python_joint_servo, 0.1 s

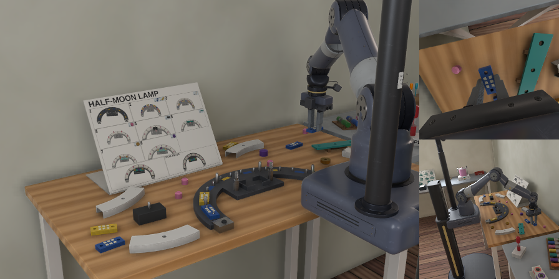R joints 29 65 54 0 60 55, 582 -294 51, 1 0 -100, -100 -9 -1, 25. Torso joints 580. Base. Camera -697 984 612, 80 -51 -32, -55 -84 -1
arm.servo_j([0.514, 1.138, 0.942, 0.004, 1.055, 0.960])
arm.gripper.move(0.025)
torso.move(0.580)
base.move(0.000, 0.000, 0.000)

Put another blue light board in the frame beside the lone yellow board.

arm.servo_j([0.489, 1.017, 1.096, 0.001, 1.025, 0.725])
arm.gripper.move(0.022)
